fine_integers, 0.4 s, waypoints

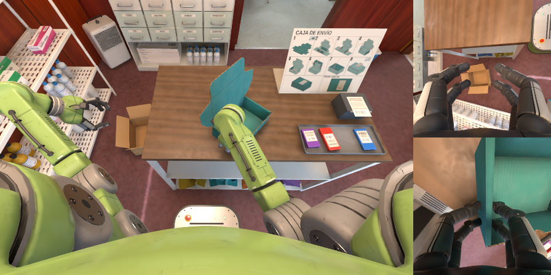R 415 -102 55, 15 -14 -98, 73 -65 21, 2, tips 19 -7 144, 18 12 146, -18 12 145, -18 -7 144. L 475 404 173, 35 -37 -86, -93 0 -38, 44, tips 19 29 146, 18 -30 147, -18 -30 146, -18 29 146. Base. Head 0 63. Camera 96 1 738, 45 0 -89, 0 -100 0
41453,-10249,5468,26923,12016,1186,241,1859,-686,14430,1842,1156,14631,-1842,1182,14521,-1842,-691,14424,47542,40366,17260,-20577,22181,-8334,4377,1884,2949,14642,1842,-3029,14671,-1842,-3011,14627,-1842,2935,14618,0,0,0,1,10980

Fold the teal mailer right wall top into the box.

43453,-9749,5468,28374,7677,742,0,1855,2146,12586,1842,-3343,11235,-1842,-3067,11557,-1842,3191,11512,47431,40392,17247,-20735,22069,-8334,4336,1886,2908,14666,1842,-3072,14632,-1842,-3056,14638,-1842,2990,14606,-38,-60,4,31,10943
